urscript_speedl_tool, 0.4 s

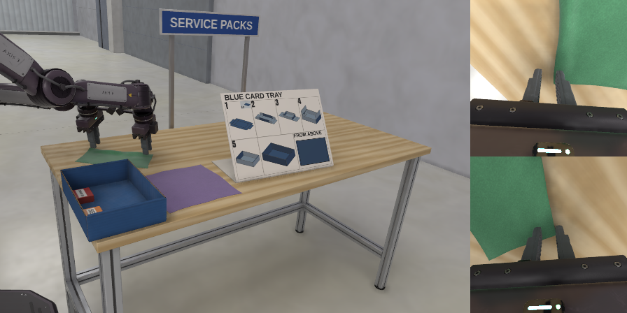R -290 503 1278, 3 98 21, 16 -21 96, 20. L -492 503 1313, 3 98 20, -16 21 -96, 20. Base. Camera 533, 2 37 93, 100 -7 0

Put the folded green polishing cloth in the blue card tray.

speedl(in_tool([0.000, 0.013, -0.060, 0.00, 0.00, 0.00]), a=5) # right
rq_move(208) # right
speedl(in_tool([0.001, -0.013, -0.061, 0.00, 0.00, 0.00]), a=5) # left
rq_move(208) # left
set_base([0.000, 0.000, 0.000])
